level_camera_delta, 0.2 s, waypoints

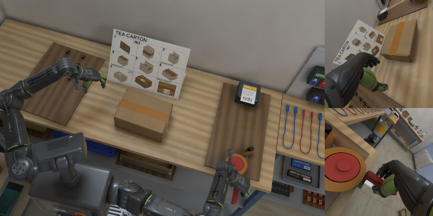R 464 1537 512, 0 100 0, 97 0 -24, 36, tips 15 21 124, 21 72 125, 4 72 125, -12 73 121, -27 75 109. L -234 1362 927, -1 100 -1, -90 -1 -43, 72, tips 15 -3 125, 21 -90 126, 4 -90 125, -12 -91 121, -27 -93 108. Base. Camera 1582, 6 85 52, 100 -7 0

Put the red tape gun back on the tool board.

R500501501500501500494t500506500i500496500m500494500r500494500l500495500 L500500500t499500500i500500500m499501500r500500500l500500500 B500500500
